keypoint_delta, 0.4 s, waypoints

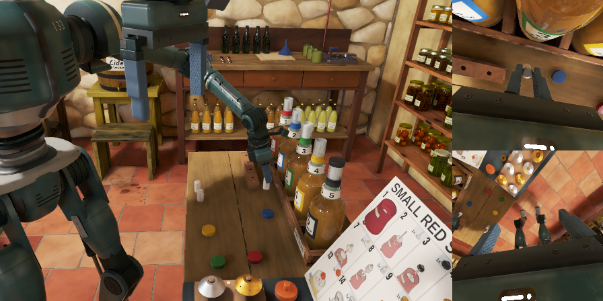R -70 147 447, 0 100 0, -51 0 -86, 110. L 150 573 953, 26 96 3, 10 1 -100, 21. Base. Camera 655, 1 45 89, 100 -3 0

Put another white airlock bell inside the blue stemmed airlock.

R500500500 L526362530500499506499500496 B500500500
